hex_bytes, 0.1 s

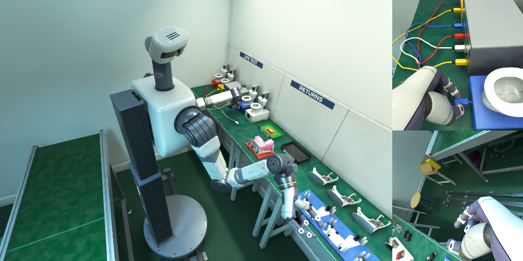R 357 643 302, 73 28 -62, -67 46 -58, 12, tips 15 28 124, 15 66 125, 6 43 74, -10 41 66, -22 39 59. L 299 850 1323, 53 84 14, 60 -25 -76, 0, tips 14 -38 123, 16 -59 125, 6 -45 63, -10 -43 56, -22 -42 51. Base. Camera 894, -1 63 78, 100 2 0

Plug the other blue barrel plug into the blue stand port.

800800800800800800E0380080080080080080080080080080080080080080080080C80F80F82B7FF7D1FFF800800800800800800800800800800800800800800800800800800
